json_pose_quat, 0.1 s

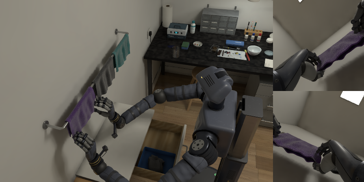R 656 145 527, 78 30 55, -57 -1 82, 34, tips 15 22 124, 21 71 125, 4 72 125, -13 72 122, -27 74 110. L 657 346 521, 82 -3 57, 57 6 -82, 26, tips 15 -26 124, 21 -68 126, 4 -68 125, -12 -68 122, -28 -70 109. Base. Camera 104 915 1458, 27 -68 -68, -95 -32 -6
{"right": {"position": [0.656, 0.145, 0.527], "rotation": [0.568, 0.230, 0.417, 0.671], "gripper": 0.034, "thumb": [0.015, 0.022, 0.124], "index": [0.021, 0.071, 0.125], "middle": [0.004, 0.072, 0.125], "ring": [-0.013, 0.072, 0.122], "little": [-0.027, 0.074, 0.110]}, "left": {"position": [0.657, 0.346, 0.521], "rotation": [0.639, -0.311, 0.346, -0.613], "gripper": 0.026, "thumb": [0.015, -0.026, 0.124], "index": [0.021, -0.068, 0.126], "middle": [0.004, -0.068, 0.125], "ring": [-0.012, -0.068, 0.122], "little": [-0.028, -0.070, 0.109]}, "base": [0.000, 0.000, 0.000]}

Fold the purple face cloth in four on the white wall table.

{"right": {"position": [0.657, 0.146, 0.527], "gripper": 0.037, "index": [0.021, 0.073, 0.125], "ring": [-0.013, 0.073, 0.122]}, "left": {"position": [0.657, 0.346, 0.522], "gripper": 0.027, "thumb": [0.015, -0.026, 0.125]}}
